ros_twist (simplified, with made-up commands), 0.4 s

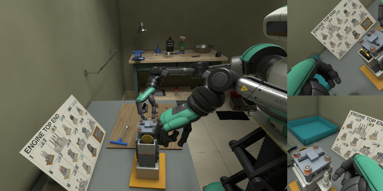R 585 -10 225, -21 43 -88, 89 45 1, 14, tips 15 27 124, 16 67 126, 6 43 75, -10 40 66, -21 39 60. L 508 248 314, -2 0 -100, -99 17 2, 24, tips 15 -28 124, 24 -66 125, 6 -67 125, -10 -40 66, -21 -39 59. Base. Camera 562 617 646, 6 -89 -44, -100 -5 -4

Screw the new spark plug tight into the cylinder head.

right_twist: {linear: {x: 0.003, y: 0.042, z: -0.036}, angular: {x: 0.00, y: 0.00, z: 0.00}}
right_gripper: {position: 0.014}
right_thumb: {thumb_x: 0.000, thumb_y: 0.000, thumb_z: 0.000}
right_index: {index_x: 0.000, index_y: 0.000, index_z: 0.000}
right_middle: {middle_x: 0.000, middle_y: 0.000, middle_z: 0.000}
right_ring: {ring_x: 0.000, ring_y: 0.000, ring_z: 0.000}
right_little: {little_x: 0.000, little_y: 0.000, little_z: 0.000}
left_twist: {linear: {x: 0.000, y: 0.000, z: 0.000}, angular: {x: 0.00, y: 0.00, z: 0.00}}
left_gripper: {position: 0.024}
left_thumb: {thumb_x: 0.000, thumb_y: 0.000, thumb_z: 0.000}
left_index: {index_x: 0.000, index_y: 0.000, index_z: 0.000}
left_middle: {middle_x: 0.000, middle_y: 0.000, middle_z: 0.000}
left_ring: {ring_x: 0.000, ring_y: 0.000, ring_z: 0.000}
left_little: {little_x: 0.000, little_y: 0.000, little_z: 0.000}
cmd_vel: {linear: {x: 0.000, y: 0.000}, angular: {z: 0.000}}
